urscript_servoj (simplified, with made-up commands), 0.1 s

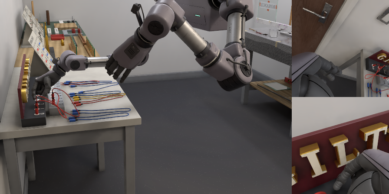R joints 24 5 70 2 -48 65, 674 -301 87, 42 50 -76, 64 -75 -15, 10, tips 15 29 124, 22 64 126, 5 43 73, -11 40 66, -27 38 59. L joints 29 38 112 84 -100 69, 498 250 369, -33 -83 -46, -84 3 55, 96, tips 15 12 123, 26 -105 124, 5 -106 125, -16 -106 122, -40 -102 103. Torso joints 586. Base. Camera 961 1306 648, -43 -84 -34, -89 46 0
right: servoj([0.4213, 0.0836, 1.2145, 0.0327, -0.8331, 1.1411])
right: rq_move(228)
right: set_thumb([0.015, 0.029, 0.124])
right: set_index([0.022, 0.064, 0.126])
right: set_middle([0.005, 0.043, 0.073])
right: set_ring([-0.011, 0.040, 0.066])
right: set_little([-0.027, 0.038, 0.059])
left: servoj([0.5120, 0.6589, 1.9468, 1.4673, -1.7515, 1.2017])
left: rq_move(0)
left: set_thumb([0.015, 0.012, 0.123])
left: set_index([0.026, -0.105, 0.124])
left: set_middle([0.005, -0.106, 0.125])
left: set_ring([-0.016, -0.106, 0.122])
left: set_little([-0.040, -0.102, 0.103])
set_torso([0.586])
set_base([0.000, 0.000, 0.0000])

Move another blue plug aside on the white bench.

right: servoj([0.3880, 0.1026, 1.2851, 0.0643, -0.7938, 0.9340])
right: rq_move(225)
right: set_thumb([0.015, 0.028, 0.124])
right: set_middle([0.005, 0.043, 0.074])
right: set_little([-0.027, 0.038, 0.060])
left: servoj([0.5112, 0.6580, 1.9466, 1.4662, -1.7511, 1.2009])
set_base([0.000, 0.000, 0.0002])
